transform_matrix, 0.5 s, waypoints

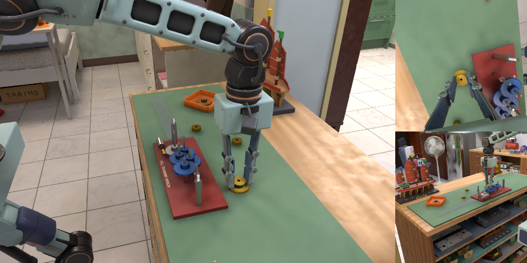R 591 -189 39, 0 -1 -100, -100 -1 0, 28. Base. Camera 378 -682 465, 21 83 -51, 97 -26 -2
matrix: 0.006 -1.000 -0.002 0.591 -1.000 -0.006 -0.006 -0.189 0.006 0.003 -1.000 0.039; gripper: 0.028
base: 0.000 0.000 0.000

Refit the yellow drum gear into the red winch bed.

matrix: 0.006 -1.000 -0.003 0.591 -1.000 -0.006 -0.005 -0.189 0.005 0.003 -1.000 0.057; gripper: 0.019
